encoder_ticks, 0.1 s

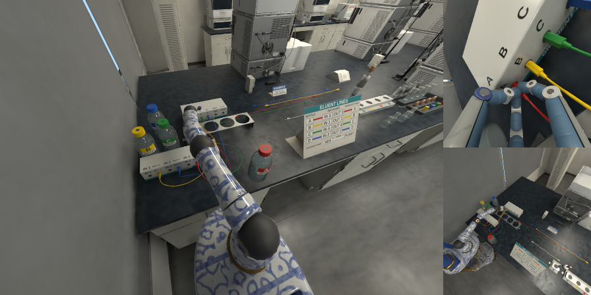R joints -15 81 -44 32 54 35 166, 881 45 50, 68 0 -74, -74 -1 -68, 0, tips 0 -2 138, 11 3 143, -10 4 143. Torso joints 496. Base. Camera 12 124 717, 62 -23 -75, -35 -94 0
1880,2965,1542,2411,2668,2443,3941,0,0,-2,138,11,3,143,-10,4,143,496,0,0,2048

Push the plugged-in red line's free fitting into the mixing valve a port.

1889,2980,1536,2380,2665,2443,3957,19,0,9,131,-19,-11,118,19,-11,118,496,0,0,2048
